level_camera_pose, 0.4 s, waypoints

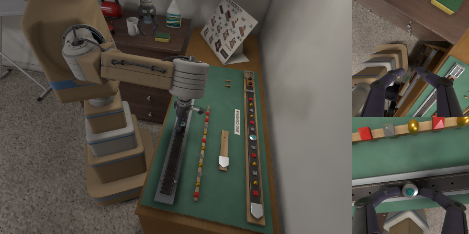R 59 726 574, 0 100 0, -37 0 -93, 38, tips 0 -28 130, 0 27 130. L -127 545 1061, 0 100 0, 95 0 31, 25, tips 0 21 146, 0 -20 147. Base. Camera 757, 3 76 65, 100 -4 0
R515681393500600500463500407038t500500500i500500500 L468636515500600500595500531025t500500500i500500500 B500500500

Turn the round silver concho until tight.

R515681393500600500549500413038t500500501i500499500
